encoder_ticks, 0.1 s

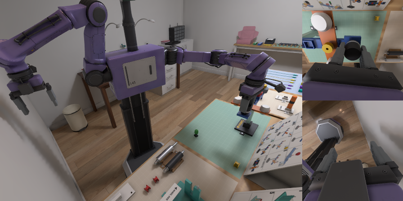R joints 170 -20 -71 128 40 -81 -55, 204 -487 397, 0 0 -100, 0 -100 0, 94. L joints 81 53 109 85 -52 -127 -101, 565 325 256, 0 1 -100, 8 -100 -1, 41. Torso joints 789. Base. Camera 850 -295 682, -77 36 -53, 48 87 -10
3982,1822,1239,3504,2506,1123,1426,94,2966,2653,3293,3010,1457,603,903,41,789,0,0,2048

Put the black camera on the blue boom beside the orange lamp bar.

3982,1822,1239,3504,2506,1123,1426,94,2957,2653,3294,3011,1446,613,896,31,789,0,0,2048
